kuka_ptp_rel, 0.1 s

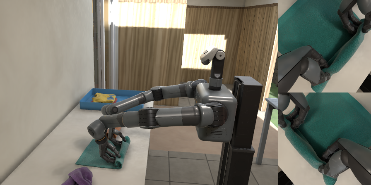R joints 68 34 -69 66 99 -88 33, 553 -84 842, -83 4 -56, 55 26 -79, 11, tips 17 31 124, 25 59 125, 6 58 124, -13 52 121. L joints 85 32 -98 61 124 -77 23, 554 85 840, -83 2 -56, -53 29 80, 9, tips 16 -32 124, 24 -57 125, 6 -59 124, -13 -53 120. Torso joints 627. Base. Camera 321 1264 1605, 10 -95 -30, -99 -11 3

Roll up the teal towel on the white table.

R: PTP_REL {A1 -0.04, A2 0.19, A3 0.01, A4 0.35, A5 0.00, A6 0.04, A7 0.15}
R: GRIP(7.0)
L: PTP_REL {A1 0.08, A2 0.19, A3 -0.04, A4 0.37, A5 -0.01, A6 0.12, A7 0.15}
L: GRIP(7.1)
